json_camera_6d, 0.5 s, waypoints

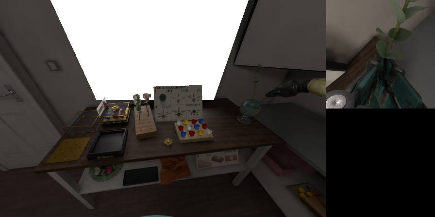R 850 -115 866, -18 10 98, 54 84 1, 4. Base. Camera 1395, 0 -83 -55
{"arm": {"position": [0.850, -0.115, 0.866], "rotation": [0.824, -0.529, 0.204, 0.539, 0.842, 0.008], "gripper": 0.004}, "base": [0.000, 0.000, 0.000]}

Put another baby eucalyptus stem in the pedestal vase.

{"arm": {"position": [0.828, -0.101, 0.870], "rotation": [0.819, -0.524, 0.236, 0.537, 0.843, 0.007], "gripper": 0.000}, "base": [0.000, 0.000, 0.000]}
